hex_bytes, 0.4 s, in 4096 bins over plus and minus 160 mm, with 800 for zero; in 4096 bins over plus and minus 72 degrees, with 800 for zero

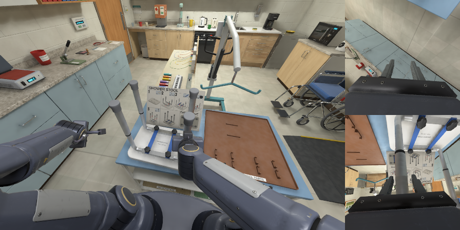R 60 444 305, 5 62 78, -100 0 6, 50. L -434 487 340, -42 77 48, 3 54 -84, 45. Base. Camera 728, 0 71 70, 100 0 0

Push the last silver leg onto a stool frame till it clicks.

82B7F05A57FA82B8088C980080080080080080096F800800800
